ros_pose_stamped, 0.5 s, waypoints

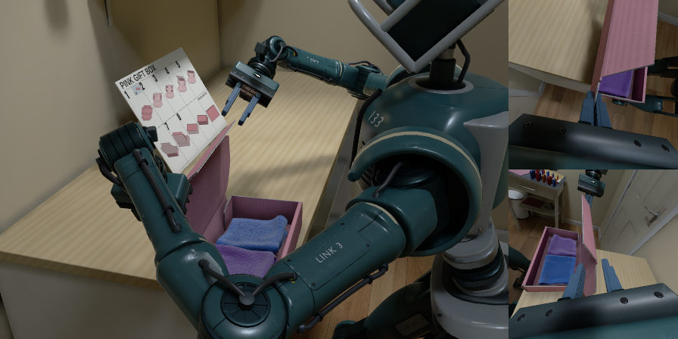R 446 -119 1053, 15 86 -48, 86 12 49, 31. L 432 225 985, 5 -51 -86, -100 -10 0, 2. Base. Camera 42 874 1441, 31 -84 -44, -94 -33 -2
right_pose: {position: {x: 0.4463, y: -0.1195, z: 1.0532}, orientation: {x: -0.468, y: -0.722, z: -0.467, w: 0.202}}
right_gripper: {position: 0.0309}
left_pose: {position: {x: 0.4324, y: 0.2246, z: 0.9847}, orientation: {x: 0.715, y: -0.646, z: 0.195, w: 0.180}}
left_gripper: {position: 0.0022}
base: {forward: 0.0000, left: 0.0000, turn_left: 0.000}

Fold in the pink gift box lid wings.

right_pose: {position: {x: 0.4583, y: -0.1264, z: 1.0411}, orientation: {x: -0.569, y: -0.729, z: -0.320, w: 0.206}}
left_pose: {position: {x: 0.4328, y: 0.2247, z: 0.9848}, orientation: {x: 0.715, y: -0.647, z: 0.196, w: 0.178}}
left_gripper: {position: 0.0000}
